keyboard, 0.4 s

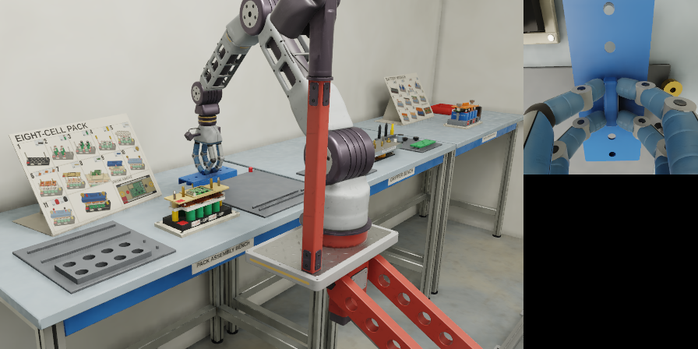R -170 471 1623, 0 100 0, -75 0 66, 8, tips 18 -11 146, 18 12 146, -18 12 146, -18 -12 146. Base. Camera 1430, 0 29 96, 100 -1 0

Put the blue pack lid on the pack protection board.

> a50 r36 s91 x8
